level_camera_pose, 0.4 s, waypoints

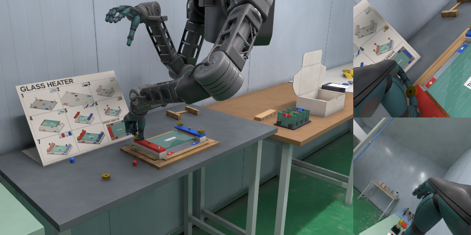R -189 97 1245, -32 70 -63, -30 -71 -63, 96, tips 15 -12 123, 21 106 124, 4 106 125, -13 107 122. L -151 495 1241, 0 100 -1, 48 -1 -87, 9, tips 18 -30 107, 17 -64 108, 7 -44 65, -10 -41 58. Base. Camera 546, 0 31 95, 100 0 0
R453524561468570437470429437096t500500500i500500500m500500500r500500500 L462624560500600499548499413009t500500500i500500500m500500500r500500500 B500500500

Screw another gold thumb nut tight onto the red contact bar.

L462624561500600499481499402000t501485492i503516491m500500499r499498498
